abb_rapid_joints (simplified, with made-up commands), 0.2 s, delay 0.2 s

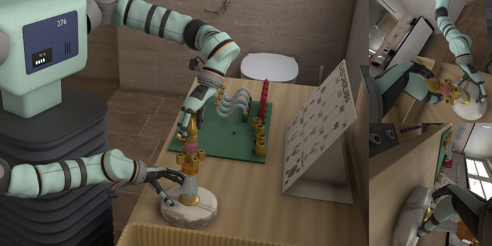R joints 40 29 -69 94 4 -27 -4, 468 35 37, 80 14 -59, -11 99 7, 79, tips 4 -6 104, 14 87 104, 3 85 105. L joints 71 38 -50 84 121 -87 -13, 504 39 243, 0 1 -100, 1 100 1, 43, tips 13 -11 105, 20 -67 105, 6 -67 105. Torso joints 290. Base. Camera 1036 -834 818, -47 74 -48, 84 55 2
T_ROB_R: MoveAbsJ [39.8,29.1,-68.5,94.4,4.1,-27.3,-4.4], v10, fine, tool0;
T_ROB_R: g_MoveTo 78.8;
T_ROB_R: Set_thumb [3.9,-5.9,103.5];
T_ROB_R: Set_index [13.8,86.6,104.4];
T_ROB_R: Set_middle [2.9,84.6,105.5];
T_ROB_L: MoveAbsJ [70.9,38.2,-50.3,83.7,120.9,-86.8,-12.8], v10, fine, tool0;
T_ROB_L: g_MoveTo 43.1;
T_ROB_L: Set_thumb [12.6,-11.3,104.6];
T_ROB_L: Set_index [19.7,-66.9,105.2];
T_ROB_L: Set_middle [5.8,-67.1,105.3];
Set_torso [289.7];
Set_base [0.0,0.0,0.0];

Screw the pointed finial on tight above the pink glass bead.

T_ROB_R: MoveAbsJ [40.0,28.9,-68.8,93.1,4.2,-26.4,-4.5], v30, fine, tool0;
T_ROB_R: g_MoveTo 78.4;
T_ROB_R: Set_thumb [12.5,-6.2,104.5];
T_ROB_R: Set_index [17.8,85.5,105.1];
T_ROB_R: Set_middle [3.1,84.4,105.4];
T_ROB_L: MoveAbsJ [72.3,44.8,-58.2,103.3,85.8,-77.3,50.7], v400, fine, tool0;
T_ROB_L: g_MoveTo 43.3;
T_ROB_L: Set_thumb [11.9,-10.9,104.6];
T_ROB_L: Set_index [19.7,-66.8,105.2];
Set_base [0.2,-0.1,0.0];
